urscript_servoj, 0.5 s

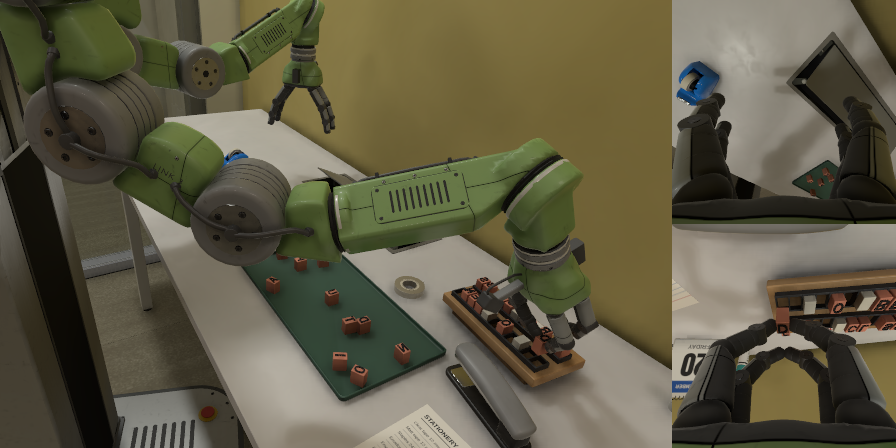R joints 16 7 40 60 42 -100 -83, 645 -311 94, 44 7 -90, -15 99 0, 10, tips 18 -14 146, 18 12 146, -18 7 144, -18 -6 144. L joints 34 -21 85 52 114 154 -130, 410 421 162, 0 0 -100, 86 -50 0, 126, tips 18 74 147, 18 -74 147, -18 -74 147, -18 74 147. Torso joints 681. Base. Camera 233 -717 504, 21 85 -48, 98 -21 6
servoj([0.2792, 0.1279, 0.6979, 1.0541, 0.7279, -1.7528, -1.4465]) # right
rq_move(235) # right
set_thumb([0.018, -0.014, 0.146]) # right
set_index([0.018, 0.012, 0.146]) # right
set_middle([-0.018, 0.007, 0.144]) # right
set_ring([-0.018, -0.006, 0.144]) # right
servoj([0.5994, -0.3738, 1.4766, 0.9091, 1.9980, 2.6950, -2.2694]) # left
rq_move(0) # left
set_thumb([0.018, 0.074, 0.147]) # left
set_index([0.018, -0.074, 0.147]) # left
set_middle([-0.018, -0.074, 0.147]) # left
set_ring([-0.018, 0.074, 0.147]) # left
set_torso([0.681])
set_base([0.000, 0.000, 0.0000])

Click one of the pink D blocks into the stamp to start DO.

servoj([0.2966, 0.1365, 0.6832, 1.0496, 0.7643, -1.7352, -1.5309]) # right
rq_move(255) # right
set_thumb([0.018, -0.008, 0.144]) # right
set_index([0.018, 0.003, 0.143]) # right
set_middle([-0.018, 0.004, 0.143]) # right
set_ring([-0.018, -0.004, 0.143]) # right
